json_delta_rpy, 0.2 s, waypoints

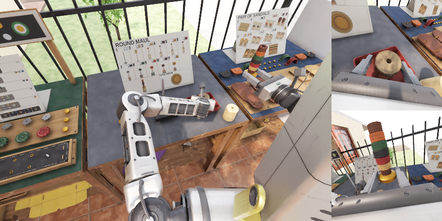R 524 -133 278, 88 48 0, 48 -88 0, 45. L 595 5 53, 78 -25 -57, -30 -95 0, 78. Base. Camera 16 188 666, 63 2 -77, 1 -100 -1

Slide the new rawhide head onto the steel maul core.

{"right": {"position": {"x": -0.1, "y": 0.0, "z": 0.5}, "rotation": {"roll": 0.0, "pitch": -0.1, "yaw": 0.0}, "grip": 0.32}, "left": {"position": {"x": -4.6, "y": 1.9, "z": 9.0}}, "base": {"forward": 0.0, "left": -0.1, "turn_left": 0.0}}
